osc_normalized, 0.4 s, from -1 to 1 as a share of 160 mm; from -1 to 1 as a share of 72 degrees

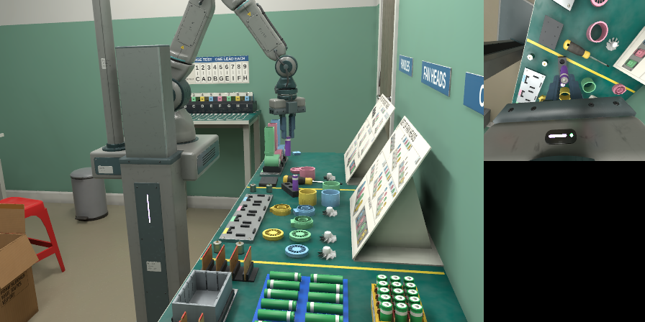R 80 -388 987, 0 -1 -100, 51 -86 0, 17. Base. Camera -1434 -548 1285, 95 20 -24, 20 -98 -4

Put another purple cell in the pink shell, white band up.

[0.461, 0.146, 0.435, -0.002, 0.003, 0.075, 1.00, 0.000, 0.000, 0.000]
